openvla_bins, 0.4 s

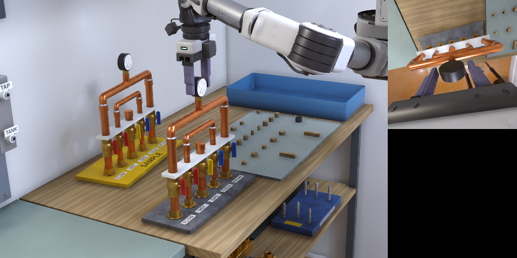R 11 -106 1579, 4 94 35, 51 -32 80, 63. Base. Camera 756, -4 -94 -34

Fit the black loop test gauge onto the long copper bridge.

145 86 101 127 128 129 146 128 128 128
